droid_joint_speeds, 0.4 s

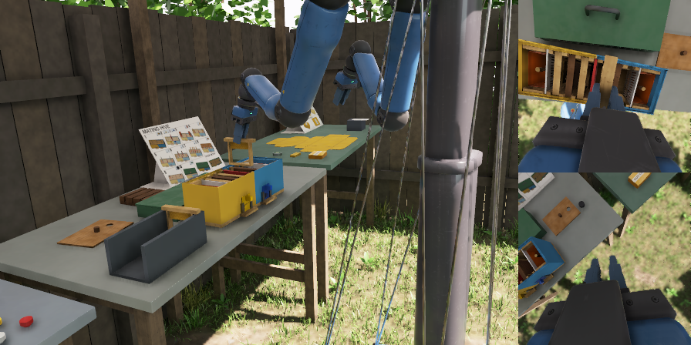R joints 35 7 133 10 -109 -11, 448 -433 343, 51 -16 -85, -31 -95 0, 19. L joints -27 30 82 -11 -97 35, 613 -12 246, 31 6 -95, 18 -98 0, 19. Torso joints 825. Base. Camera -438 1061 505, 65 -72 -25, -75 -66 -6

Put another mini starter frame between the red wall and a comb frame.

[0.00, 0.00, 0.00, 0.00, 0.00, 0.00, 0.79, 0.00, -0.06, -0.24, 0.02, 0.30, 0.05, 1.00, 0.000, 0.000, 0.000, 0.000]
